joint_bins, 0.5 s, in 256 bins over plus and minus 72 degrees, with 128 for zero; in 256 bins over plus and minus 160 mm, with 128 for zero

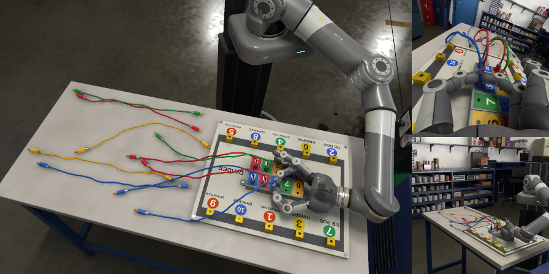R joints -47 107 -80 69 -10 112 145, 560 -118 65, -50 -84 -21, -86 45 25, 4, tips 0 -16 158, 30 94 176, 0 12 161, -30 94 177. Torso joints 811. Base. Camera 910 -408 919, -55 12 -83, 22 97 0

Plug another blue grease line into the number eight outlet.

127 128 129 127 127 130 128 0 128 128 128 128 128 128 128 128 128 128 128 128 128 128 128 128
